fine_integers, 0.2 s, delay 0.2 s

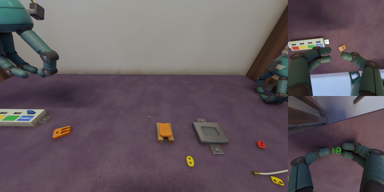R 521 -438 -1, 0 1 -100, -98 21 0, 28, tips 0 -23 130, 12 22 131, -12 22 131. L 417 235 132, -1 -1 -100, -17 -98 1, 22, tips 0 20 129, 12 -19 130, -12 -19 130. Base. Head 0 36. Camera 195 0 240, 81 0 -59, 0 -100 0
52141,-43825,-55,-19708,24440,84,2805,0,-2310,12954,1151,2216,13059,-1152,2193,13058,41700,23517,13240,31235,-2730,-177,2167,0,2013,12916,1152,-1876,13042,-1151,-1851,13010,0,0,0,8,6287

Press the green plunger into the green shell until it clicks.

51996,-43722,95,-20026,25174,1801,1749,0,-1810,12954,1151,1612,13061,-1152,1591,13058,41724,23479,13250,31236,-2732,-177,2197,0,2052,12837,1152,-1893,13041,-1151,-1878,13024,-3,-6,0,-1,6261
